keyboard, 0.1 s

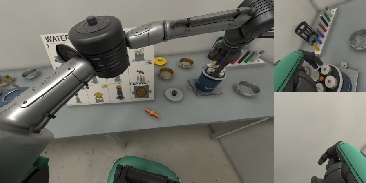R 176 -301 261, 12 82 56, 19 -58 80, 17, tips 15 24 124, 15 70 126, 6 43 74, -10 40 66, -22 39 60. L 325 265 319, -1 100 0, -64 -1 -76, 69, tips 15 -5 124, 24 -89 125, 6 -89 125, -10 -40 66, -21 -39 60. Base. Head 13 38. Camera 386, -4 78 62, 100 5 0

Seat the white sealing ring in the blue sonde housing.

L> d1 f3 z3 thumb 0 2 0 index 0 -2 0 middle -1 -2 0
